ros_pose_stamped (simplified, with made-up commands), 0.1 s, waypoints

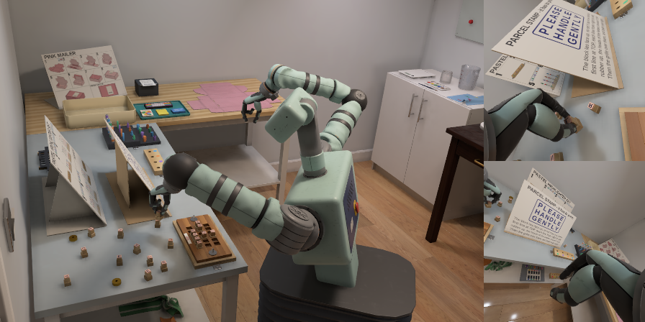R 398 -400 303, 0 0 -100, 100 0 0, 10, tips 13 23 104, 13 55 105, 5 36 62. L 582 -3 91, 1 7 -100, -100 7 0, 3, tips 13 -29 104, 13 -51 105, 6 -37 56. Base. Camera -41 1249 970, 24 -86 -44, -95 -29 5
right_pose: {position: {x: 0.3981, y: -0.3999, z: 0.3032}, orientation: {x: 0.708, y: 0.707, z: 0.000, w: 0.002}}
right_gripper: {position: 0.0103}
right_thumb: {thumb_x: 0.0131, thumb_y: 0.0229, thumb_z: 0.1043}
right_index: {index_x: 0.0125, index_y: 0.0554, index_z: 0.1053}
right_middle: {middle_x: 0.0054, middle_y: 0.0363, middle_z: 0.0623}
left_pose: {position: {x: 0.5817, y: -0.0029, z: 0.0911}, orientation: {x: -0.680, y: 0.732, z: 0.025, w: 0.028}}
left_gripper: {position: 0.0028}
left_thumb: {thumb_x: 0.0127, thumb_y: -0.0287, thumb_z: 0.1043}
left_index: {index_x: 0.0134, index_y: -0.0514, index_z: 0.1054}
left_middle: {middle_x: 0.0058, middle_y: -0.0369, middle_z: 0.0556}
base: {forward: 0.0000, left: 0.0000, turn_left: 0.000}

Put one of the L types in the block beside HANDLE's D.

right_pose: {position: {x: 0.3979, y: -0.3997, z: 0.3035}, orientation: {x: 0.711, y: 0.703, z: -0.003, w: 0.001}}
right_gripper: {position: 0.0116}
right_thumb: {thumb_x: 0.0131, thumb_y: 0.0227, thumb_z: 0.1043}
right_index: {index_x: 0.0124, index_y: 0.0551, index_z: 0.1053}
right_middle: {middle_x: 0.0053, middle_y: 0.0364, middle_z: 0.0619}
left_pose: {position: {x: 0.5523, y: -0.0020, z: 0.0901}, orientation: {x: -0.515, y: 0.855, z: 0.045, w: 0.027}}
left_gripper: {position: 0.0004}
left_thumb: {thumb_x: 0.0130, thumb_y: -0.0335, thumb_z: 0.1029}
left_index: {index_x: 0.0141, index_y: -0.0462, index_z: 0.1040}
left_middle: {middle_x: 0.0057, middle_y: -0.0369, middle_z: 0.0555}
base: {forward: 0.0000, left: 0.0001, turn_left: 0.000}
